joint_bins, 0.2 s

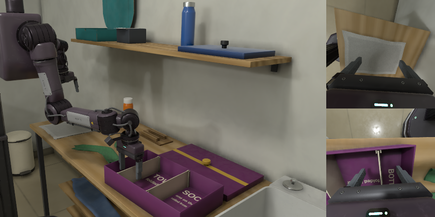R joints 7 3 74 92 -42 -99 -37, 251 -573 60, 0 0 -100, -8 100 0, 90. L joints 71 70 -87 133 -79 -23 66, 354 239 193, 18 0 -98, 98 9 18, 110. Torso joints 843. Base. Camera -307 -1423 607, 62 73 -28, 77 -64 2

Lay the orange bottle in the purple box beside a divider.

131 126 131 132 127 124 126 208 128 128 128 128 128 128 128 255 128 128 128 128
